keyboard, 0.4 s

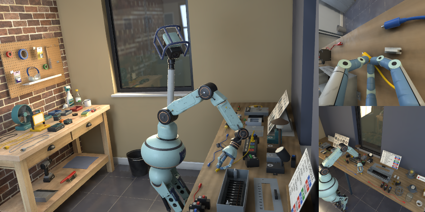R 295 890 1710, -63 69 -36, 61 72 32, 5, tips 0 -17 147, 8 0 142, -6 0 142. Base. Camera 908, -3 26 97, 100 10 0

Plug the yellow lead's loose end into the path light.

> z8 index 18 4 5 middle -22 8 10
